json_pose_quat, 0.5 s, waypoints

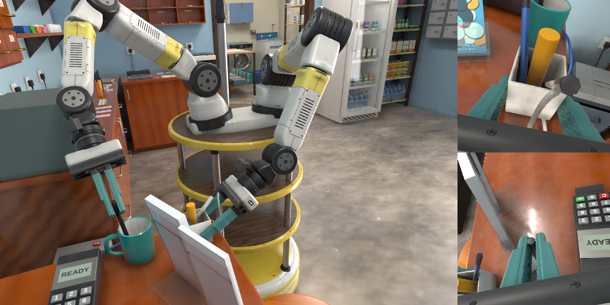R 588 -476 932, 69 21 -69, 17 -98 -12, 9. L 548 -293 809, 6 -85 -53, -100 -8 0, 62. Camera 1155 -403 1270, -88 27 -40, 32 95 -5
{"right": {"position": [0.588, -0.476, 0.932], "rotation": [0.089, -0.918, -0.057, -0.383], "gripper": 0.009}, "left": {"position": [0.548, -0.293, 0.809], "rotation": [0.332, 0.642, -0.593, 0.355], "gripper": 0.062}}

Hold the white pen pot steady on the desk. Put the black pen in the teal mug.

{"right": {"position": [0.587, -0.475, 0.917], "rotation": [0.089, -0.918, -0.057, -0.381], "gripper": 0.026}, "left": {"position": [0.548, -0.293, 0.808], "rotation": [0.331, 0.642, -0.594, 0.355], "gripper": 0.055}}
